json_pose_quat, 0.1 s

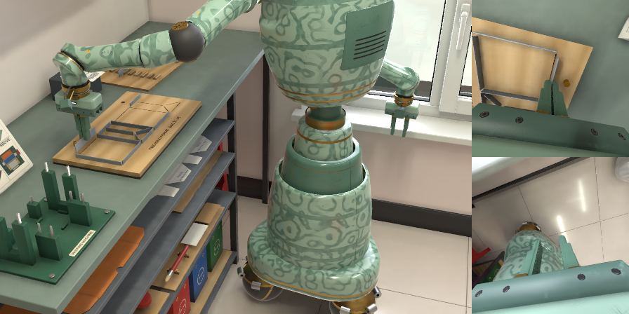R 3 -377 549, 1 1 -100, -87 -50 -1, 30. L 150 729 857, 2 -2 -100, 82 57 1, 1. Base. Camera -1242 1246 1652, 69 -50 -52, -59 -80 -2
{"right": {"position": [0.003, -0.377, 0.549], "rotation": [0.007, -0.866, 0.500, 0.000], "gripper": 0.030}, "left": {"position": [0.150, 0.729, 0.857], "rotation": [0.014, 0.466, 0.885, -0.003], "gripper": 0.001}, "base": [0.000, 0.000, 0.000]}

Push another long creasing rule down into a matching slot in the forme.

{"left": {"position": [0.149, 0.729, 0.851], "gripper": 0.000}}
